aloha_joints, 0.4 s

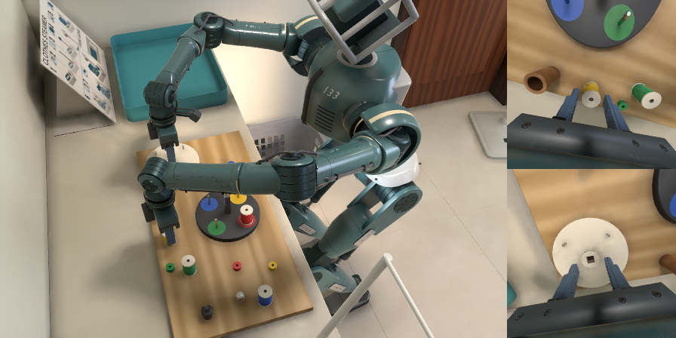R joints 101 17 -99 74 -78 87 -125, 532 -64 75, 0 1 -100, -1 100 1, 48. L joints 110 22 -123 63 -62 78 -143, 589 189 64, 0 0 -100, -9 100 0, 44. Torso joints 261. Base. Camera 602 914 1045, -21 -64 -74, -95 31 0
[1.922, 0.388, -2.148, 1.100, -1.074, 1.354, -2.490, 0.40, 1.763, 0.302, -1.722, 1.294, -1.366, 1.525, -2.176, 0.44, 0.261, 0.000, 0.000, 0.000]

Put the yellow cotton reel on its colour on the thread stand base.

[1.903, 0.390, -2.150, 1.106, -1.084, 1.333, -2.485, 0.40, 1.763, 0.302, -1.722, 1.294, -1.367, 1.525, -2.176, 0.44, 0.261, 0.000, 0.000, 0.000]
